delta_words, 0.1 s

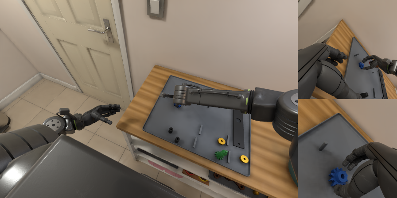R 152 556 385, 0 100 0, 40 0 92, 38, tips 13 14 104, 20 64 106, 5 65 105, -8 34 56, -17 33 50. L -139 462 260, 99 3 -12, -10 -36 -93, 81, tips 13 10 103, 18 -89 104, 3 -90 105, -11 -90 102, -24 -88 86. Base. Camera 588, 0 81 59, 100 0 0

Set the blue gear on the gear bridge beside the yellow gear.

R right 1 down 7 tipaway 0 open 1t500500501i500500500m500499500r500500500l499500500 L right 0 tipaway 0
